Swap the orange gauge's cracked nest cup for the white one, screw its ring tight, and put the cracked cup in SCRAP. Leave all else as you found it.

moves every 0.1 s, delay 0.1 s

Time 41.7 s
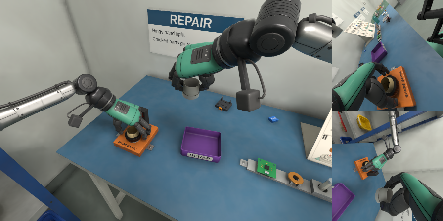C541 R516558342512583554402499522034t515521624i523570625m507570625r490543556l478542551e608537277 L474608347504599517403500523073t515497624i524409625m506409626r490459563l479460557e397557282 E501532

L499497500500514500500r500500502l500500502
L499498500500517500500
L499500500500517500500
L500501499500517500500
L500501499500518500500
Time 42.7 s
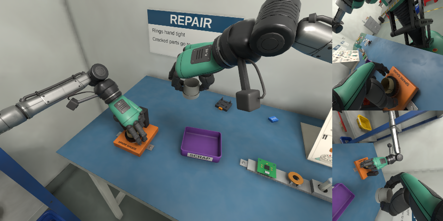C541 R516558342512583554402499522034t515521624i523570625m507570625r490543556l478542551e608537277 L474608347513598512431500573073t515497624i524409625m506409626r490459566l478461559e410557291 E501532

hold
hold
hold
Lt500494500i500506500m500506500
Lt500488500i500511500m500511500
Li500512500m500512500
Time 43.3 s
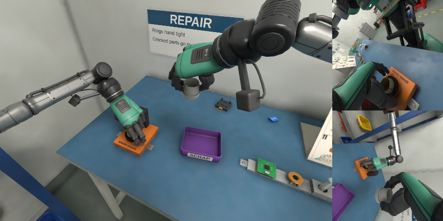C541 R516558342512583554402499522034t515521624i523570625m507570625r490543556l478542551e608537277 L474608347513599511437500578071t515496624i524410625m506410626r490459566l478461559e412556292 E501532

Lt500489500i500512500m500512500
Lt500501500i500505500m500505500
Lt501495500i499500500m500501499l501500500
Lt501487499i499502499m500504498r500500497l501500498
Rt502516496i499491498 Lt501479498i499505499m500506498
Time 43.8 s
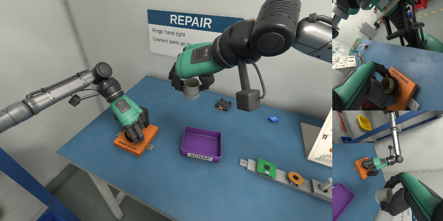C541 R516558342512583554402499522034t515521624i523570625m507570625r490543556l478542551e608537277 L474608347513599511437500578054t515491625i524423626m506421626r490459566l478461559e412556292 E501532

L500499500t501481498m500507498r500500497l501500497
L500498499t501479497i500509499m500510498r500500497
L500497499l501500498
L500496499i499509499r500500497l500500498
L500496499500495500500r500500497l500500498
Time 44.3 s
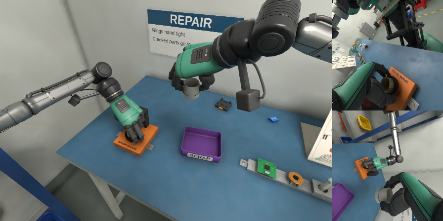C541 R516558342512583554402499522034t515521624i523571625m507570625r490543556l478542551e608537277 L474608347513599511437500578051t515488625i524423625m506421625r490460562l479461556e412556292 E501532

L501496499500488500500
L501496499500484500500r500499497l500499498
L500496499500483499500
L500497499501482499500
L501498499501482500500r499499499l500499499
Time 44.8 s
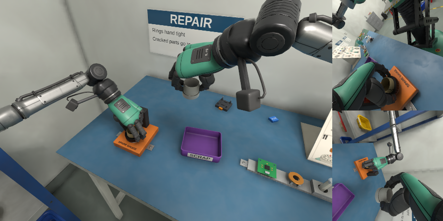C541 R516558342512583554402499522034t515521624i523571625m507570625r490543556l478542551e608537277 L474608347511599513422500563050t515487625i524423625m506421626r490459557l479460553e407557289 E501532

L501498499500483500500
L500498499500483500500
L500498500500482500500r500499499l500499499e487496491
L500498500500482500500
L500497499500487500500
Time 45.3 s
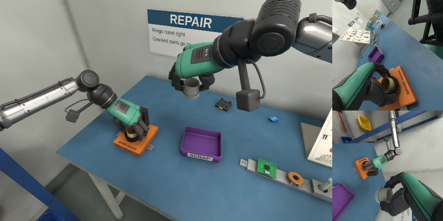C541 R516558342512583554402499522034t515521624i523571625m507570625r490543556l478542551e608537277 L474608347506599516407500537050t514487625i524422625m506421626r490458557l478459552e399557283 E501532

L499496499
L499498500
hold
hold
hold
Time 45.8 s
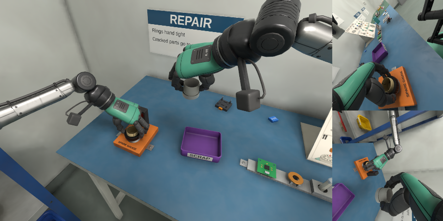C541 R516558342512583554402499522034t515521624i523571625m507570625r490543556l478542551e608537277 L474607347504599517403500523050t514487624i524422625m506421626r490457556l478458551e397556282 E501532

hold
L500499499
L501497499
L500493500
L500490500
L500488500
L500487500
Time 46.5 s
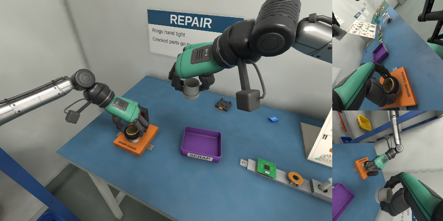C541 R516558342512583554402499522034t515521624i523571625m507570625r490543556l478542551e608537277 L474604347504599517403500523050t515487624i524422625m506421626r490457556l478458551e397555282 E501532

L501482499
L504478496500499500500
L513483485500496500500t503481497r500499500
L523492473500493500500e492495494
L530499466500492500500e493497494
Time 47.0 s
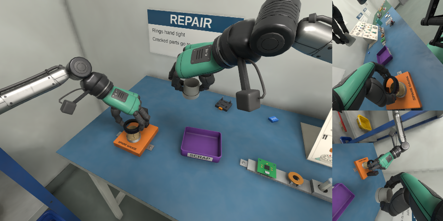C541 R516558342512583554402499522034t515521624i523571625m507570625r490543556l478542551e608537277 L476595344503598517402500520050t515487625i524422625m506421626r490457556l478458551e396553281 E501532

L532502464500491500500e495498495
L532504463500491500500
L531504463500491500500t500481497i499510498
L529510466499492500500
L524518473499494499500
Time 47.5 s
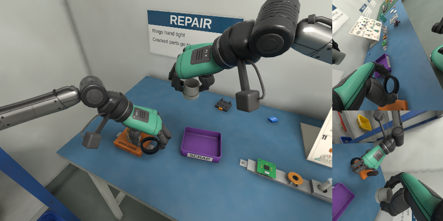C541 R516558342512583554402499522034t515521624i523571625m507570625r490543556l478542551e608537277 L492597325500598518400499503050t516487625i524422625m506422626r490457556l478458551e394552280 E501532

L513526484500496499500
L504530494
L500528499500500500500
L499524500
L499518500
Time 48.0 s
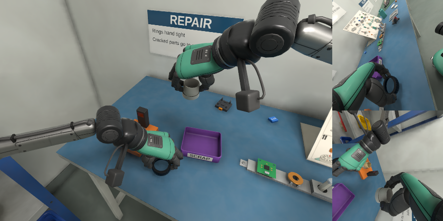C541 R516558342512583554402499522034t515521624i523571625m507570625r490543556l478542551e608537277 L499610317500598517400500497050t516487624i524423625m506422625r490457556l478458551e396558280 E501532

Rt500516497i500492498m499493498 L500512499
L500506499
L500502500
hold
hold
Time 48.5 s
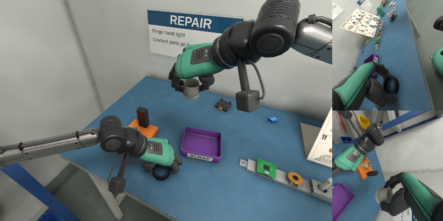C541 R516558342512583554402499522034t515521624i524570625m506570625r490543556l478542551e608537277 L499616317500598518400500497050t515488624i524423625m506422625r490457556l478458551e396561279 E501532

Lt500490499i499504500m500505499
Lt501500500i500500501m500500501
Lt500501500i500499500m500499500
Lt500501500i500498500m500498500
Lt500501500i500498499m500498499
Lt500502500i500497500m500497500
Lt500508500i500491500m500491500r500502503l501502502
Lt500506500m500493500r500501503l500501503
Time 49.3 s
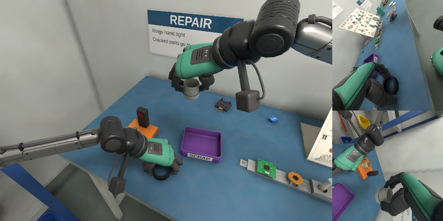C541 R516558342512583554402499522034t515521624i524570625m506570625r490543556l478542551e608537277 L499616317500598517400500497056t515490624i524420625m506419625r490457556l478458551e396561279 E501532

Rt502516497 Lt500503500m500495500r500502507l501502506
Lr500500504l500500504
L500493500r500501503l500500502
L500481500r500500502l500500502e498490503
L500468501e498485505
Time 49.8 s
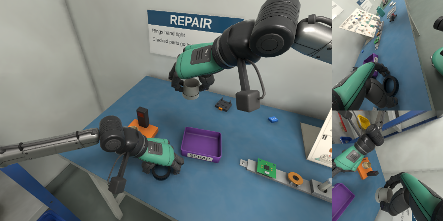C541 R516558342512583554402499522034t515521624i524570625m506570625r490543556l478542551e608537277 L499615317500599517400500497069t515496624i524412625m506412625r490459562l478460556e396560279 E501532

L500459501r500500502e498484505
L494461507502499500500r500500502l500500501e495484501
L484471518506498501500
L475483527510497501500r500501501
L469493533512496501500r500501501l501501501
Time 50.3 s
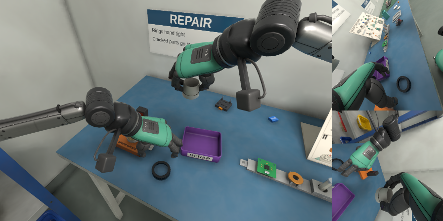C541 R516558342512583554402499522034t515521624i524570625m506570625r490543556l478542551e608537277 L495597321499598522400500496069t515495624i524412625m506411625r490459565l478460558e393552280 E501532

L468499534512496502500
L469501534512496502500
L472503531512496502500
L475505527512497501500
L481511520509498501500
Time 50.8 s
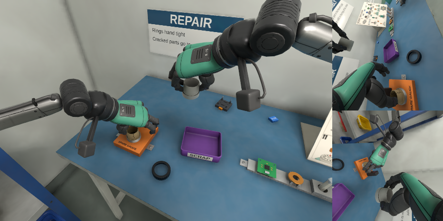C541 R516558342512583554402499522034t515521624i524570625m506570625r490543556l478542551e608537277 L480595340494590542401499488069t515495624i524412625m506411625r490460566l479461559e387550273 E501532

L489519511
L495522505
L498519501
L500512500
L500505499
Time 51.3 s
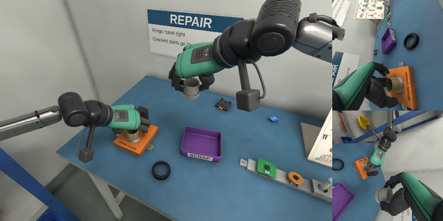C541 R516558342512583554402499522034t515521624i524570625m506570625r490543556l478542551e608537277 L474604346493587549401500486069t515495624i524412625m506411625r490460566l479461559e386553270 E501532

hold
hold
hold
Lt500495500i500506500m500506500
Lt500489500i500511500m500511500
Lt500488500i500512500m500512500
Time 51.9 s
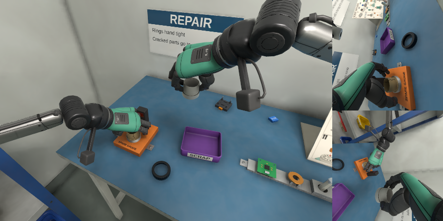C541 R516558342512583554402499522034t515521624i524570625m506570625r490543556l478542551e608537277 L474606346493587549401500486064t515493624i524415625m506414626r490460566l479461559e386554270 E501532

Lt500489500i500512500m500512500
L500500500t500490500i500512500m500512500
Lt500491500i500511500m500511500
Lt500490500i500502500m500499500
Lt500497499i499502499m500503498r500500499
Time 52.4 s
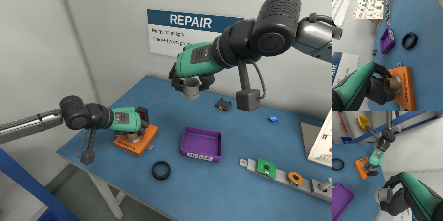C541 R516558342512583554402499522034t515521624i524570625m506570625r490543556l478542551e608537277 L474605346493587549401500486036t515480625i525430626m506429627r490460566l479461559e386554270 E501532

Rt502516497i498491498 Lt501491498i499504499m500506497r500500497l500500498
Lt501488496i498509497m500511496
L500495500i499509498r500500497l501500497
L500487500t501485497i499510498m499512497r500500497
L499476500m499510498r500500497l501499497
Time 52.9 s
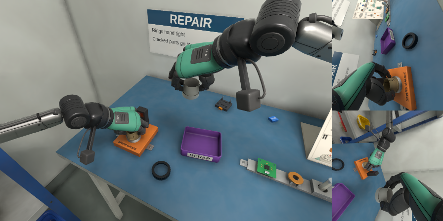C541 R516558342512583554402499522034t516521624i523571625m506570625r490543556l478542551e608537277 L474604346493587549401500486034t515479624i524431625m506429625r490460563l479461557e386553270 E501532

L498467500t501484497r500500497e498487501
R494503500 L492463499500498500500i499507499m500508498r500500497l500500498e495484497
R485509501500499500500 L481463497500494500500t501483496l500500498e489483488
R474515502500498500500 L468470496500489500500r500499497l500500498
R466519503500497500500 L458479495500486500500
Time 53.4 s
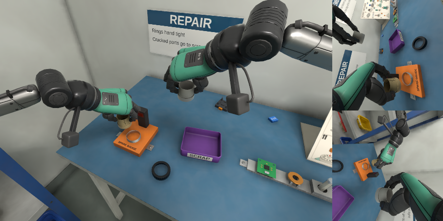C541 R513560342512583554402499522034t516521624i523571625m506570625r490543556l478542551e606537279 L469588346491587549402500482034t515480624i524431626m506430626r491460559l479461554e383547268 E501532

R462523503500497500500 L453486494500485500500
R460523503501497500500 L453488494500485500500t501484497i499508498m500509497r499499499l500499499
R460524504501497500500 L453488494500486500500
R460524504500497500500 L454488494500486500500
R461524503500497500500e468508515 L457488495500486500500r500498499l500499499
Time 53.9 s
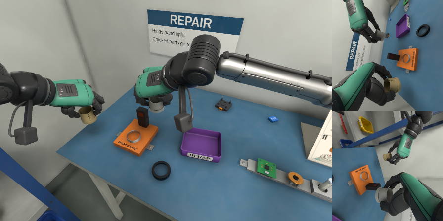C541 R491573345509583555401500516034t516521624i523571625m506570625r490543556l478542551e592543289 L442579343477587544411500454034t515480624i524431626m506430626r490459557l479459552e375540251 E501532

R463523503e469507512 L460490495499487501500
R469523503501498500500t500516496m501494498 L465491496499489501500
R477524502 L471492496500491500500
R487525501500499501500 L481495497500494500500
R496522500 L492497499
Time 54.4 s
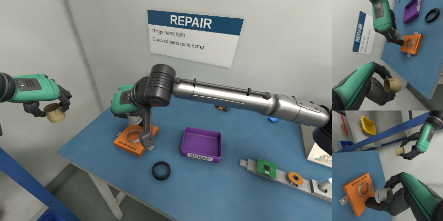C541 R474587346508583555401501513034t515521624i523571625m507570625r490543556l478542551e577548295 L423575341469587538423500437034t515480624i524431626m506430626r490457556l478458551e372536238 E501532

R500516500
hold
R500501500
hold
hold
R499511501498500504500
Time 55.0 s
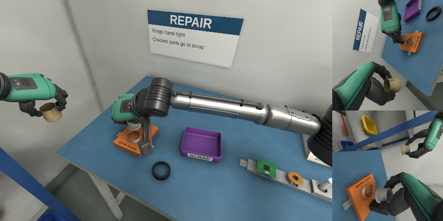C541 R474593346507583555401500512034t515521624i523571625m507570625r490543556l478542551e576552295 L421574341468587538423500436034t515480624i524431626m506430626r490457556l478458551e372536237 E501532

R497522502496499508500
R497523502497499510500 L500500500
R499518501500499511500
R501512500504500510500
R502507498505500509500
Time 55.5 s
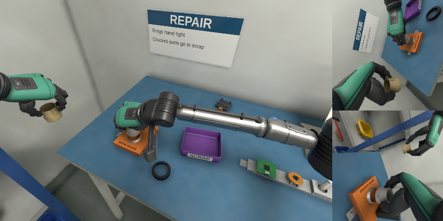C541 R472601347496585552401488512034t515521624i523571625m507570625r490543556l478542551e578560292 L421575341468587538423500436034t515480624i524431626m506430626r490457556l478458551e372536237 E501532

R502504498505500507500
R501503499504500504500
R500502499502500502500
hold
R500500500
